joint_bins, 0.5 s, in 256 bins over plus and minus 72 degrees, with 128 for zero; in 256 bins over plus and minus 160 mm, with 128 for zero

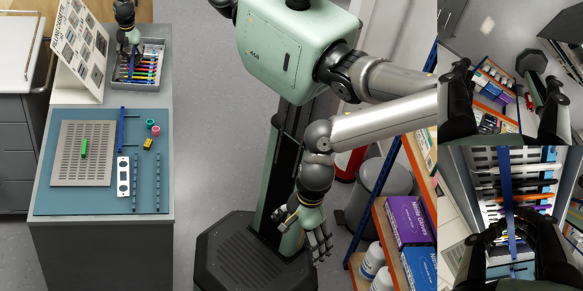R joints 49 107 -106 91 -38 13 -60, 123 -682 61, -6 6 -100, -73 68 8, 8, tips 0 -13 145, 23 13 146, 0 13 147, -23 13 146. L joints -20 123 19 121 -70 25 -133, 422 397 351, 0 0 -100, 0 -100 0, 126, tips 0 76 145, 23 -74 147, 0 -74 147, -23 -74 147. Torso joints 916. Base. Camera 1143 795 1487, -50 -47 -73, -74 67 6

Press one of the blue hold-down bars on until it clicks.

128 125 128 124 126 131 129 0 128 128 128 128 128 128 128 128 128 128 128 128 128 128 128 128 128 128 128 255 128 128 128 128 128 128 128 128 128 128 128 128 128 128 128 128
